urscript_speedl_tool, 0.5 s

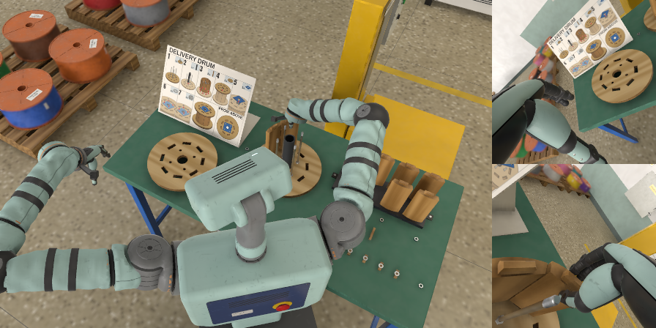R 154 1115 966, -2 100 0, 13 0 99, 14, tips 12 26 104, 18 53 105, 3 54 104. L -445 943 650, 0 100 0, -16 0 -99, 81, tips 13 10 103, 18 -89 104, 3 -90 105. Base. Camera 1289, -1 82 57, 100 1 0

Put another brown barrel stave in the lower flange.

speedl(in_tool([0.001, -0.001, 0.014, 0.00, 0.00, 0.00]), a=5) # right
rq_move(254) # right
set_thumb([0.001, -0.008, 0.004]) # right
set_index([0.000, 0.002, 0.002]) # right
set_middle([0.000, 0.003, 0.001]) # right
speedl(in_tool([0.000, 0.000, 0.000, 0.00, 0.00, 0.00]), a=5) # left
rq_move(0) # left
set_thumb([0.000, 0.000, 0.000]) # left
set_index([0.000, 0.000, 0.000]) # left
set_middle([0.000, 0.000, 0.000]) # left
set_base([0.000, 0.000, 0.000])
